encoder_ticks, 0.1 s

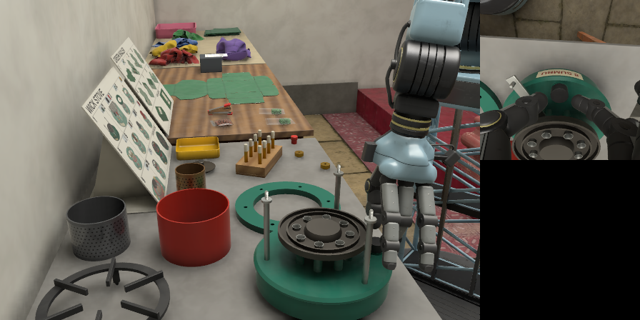R joints -11 33 -1 123 -20 19 -20, 622 70 106, 13 -10 -99, 66 75 1, 33, tips 0 -30 175, 30 107 170, 0 26 178, -30 107 170. Torso joints 507. Base. Camera 1301 381 540, -66 -64 -39, -68 73 -3
1921,2423,2038,3446,1823,2264,1821,33,0,-30,175,30,107,170,0,26,178,-30,107,170,507,0,0,2048

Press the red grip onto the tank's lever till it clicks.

1939,2374,2054,3451,1838,2310,1809,33,0,-30,176,30,121,160,0,27,178,-30,121,160,507,0,0,2048
